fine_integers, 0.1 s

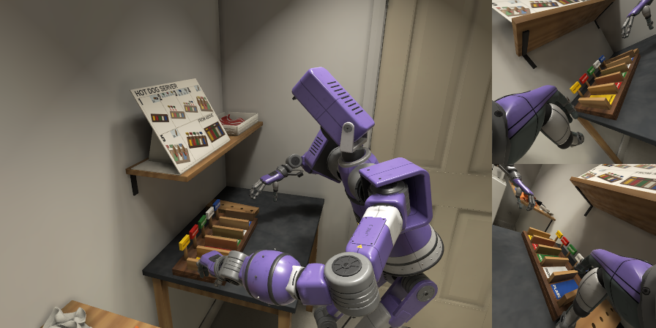R 310 -391 144, 30 9 -95, 91 27 32, 96, tips 15 -12 123, 21 104 125, 4 106 125, -13 107 122. L 552 100 127, 16 -30 -94, -46 82 -35, 28, tips 14 -25 125, 21 -68 125, 4 -68 125, -13 -69 122. Base. Camera 523 907 792, -9 -94 -34, -99 11 -2
31006,-39069,14416,17454,23498,3835,9600,1491,-1199,12304,2112,10437,12468,407,10624,12549,-1260,10705,12184,55240,10019,12714,-7586,29166,-5225,2823,1442,-2494,12486,2077,-6810,12548,382,-6824,12544,-1269,-6885,12201,0,0,0

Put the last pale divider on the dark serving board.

30118,-39783,14212,17940,23100,3641,9600,1488,-1218,12366,2125,10539,12447,407,10644,12546,-1251,10634,12113,55244,9994,12691,-7587,29165,-5219,2818,1442,-2505,12486,2074,-6816,12546,384,-6830,12540,-1266,-6891,12198,0,-7,-1
